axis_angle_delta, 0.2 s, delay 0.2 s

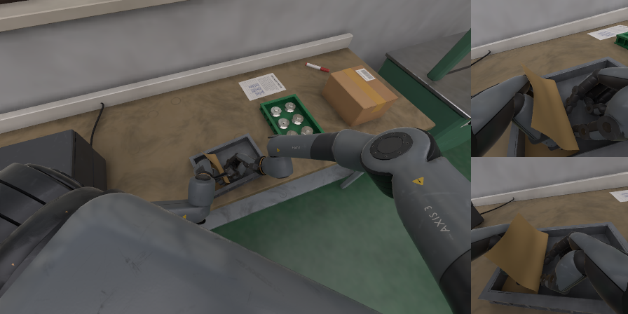R 414 191 844, -53 47 -70, 74 66 -12, 9, tips 17 29 123, 25 64 125, 6 44 75, -13 40 66. L 397 239 840, 32 -22 -92, -54 -84 1, 57, tips 17 4 123, 28 -96 125, 6 -44 75, -13 -40 67. Camera 112 28 1543, 47 21 -86, 41 -91 0

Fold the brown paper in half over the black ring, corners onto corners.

right position: 0.0 0.1 0.0; gripper: 1.4; thumb: 0.0 -0.5 0.0; index: 0.1 0.5 0.0; middle: 0.0 0.0 0.0; ring: 0.0 0.1 0.0
left position: 0.0 0.0 -0.1; rotation: 0.89 -0.45 -0.08 0.2; gripper: 5.9; thumb: 0.0 0.1 0.0; index: 0.0 0.0 0.0; middle: 0.0 0.0 0.0; ring: 0.0 0.0 0.0
